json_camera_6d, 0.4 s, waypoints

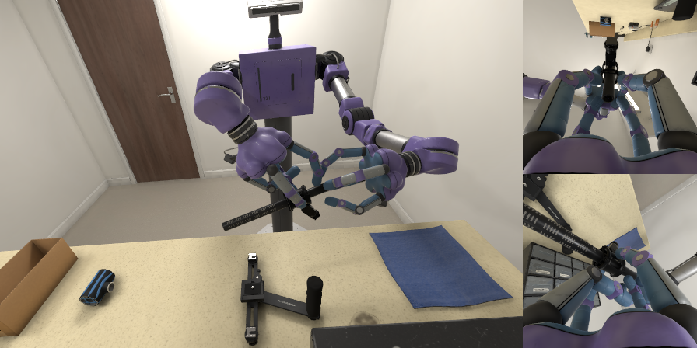R 80 47 549, 60 70 38, 79 -60 -14, 1, tips 0 34 121, 29 -1 186, 0 55 179, -27 -1 185. L 156 29 551, -96 27 -3, 27 95 -17, 46, tips 0 33 179, 33 0 179, 0 -33 179, -33 0 179. Camera 600, -8 -84 -53
{"right": {"position": [0.080, 0.047, 0.549], "rotation": [-0.134, -0.386, 0.913, 0.787, -0.601, -0.139], "gripper": 0.001, "thumb": [0.000, 0.034, 0.121], "index": [0.029, -0.001, 0.186], "middle": [0.000, 0.055, 0.179], "ring": [-0.027, -0.001, 0.185]}, "left": {"position": [0.156, 0.029, 0.551], "rotation": [0.017, 0.169, 0.985, 0.266, 0.949, -0.168], "gripper": 0.046, "thumb": [0.000, 0.033, 0.179], "index": [0.033, 0.000, 0.179], "middle": [0.000, -0.033, 0.179], "ring": [-0.033, 0.000, 0.179]}}

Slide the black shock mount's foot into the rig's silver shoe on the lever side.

{"right": {"position": [0.037, 0.118, 0.597], "rotation": [-0.104, -0.416, 0.904, 0.974, -0.224, 0.009], "gripper": 0.001, "thumb": [0.000, 0.034, 0.122], "index": [0.019, 0.000, 0.182], "middle": [0.000, 0.055, 0.179], "ring": [-0.018, 0.000, 0.182]}, "left": {"position": [0.284, 0.006, 0.543], "rotation": [0.014, 0.244, 0.970, 0.388, 0.893, -0.230], "gripper": 0.046, "thumb": [0.000, 0.032, 0.179], "index": [0.033, 0.000, 0.179], "middle": [0.000, -0.033, 0.179], "ring": [-0.033, 0.000, 0.179]}}
